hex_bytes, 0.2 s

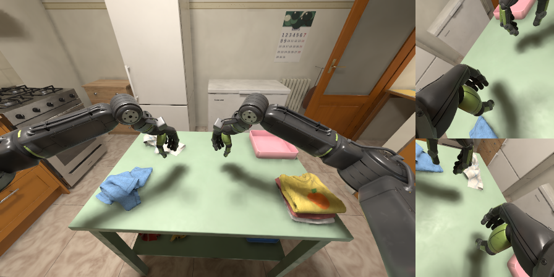R 54 352 410, 1 100 -7, -55 6 83, 35, tips 15 22 124, 21 72 125, 4 72 126, -12 72 122, -28 74 110. L -148 354 407, 1 100 -10, -49 -8 -87, 34, tips 15 -22 124, 21 -71 125, 4 -71 125, -12 -72 122, -27 -74 109. Base. Camera 1308, 0 58 81, 100 0 0

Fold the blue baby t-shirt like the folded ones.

800800800800800800A32800800800800800800800800800800800800800800800800800800800800800A3B8008008008008008008008008008008008008008008007FD97B804
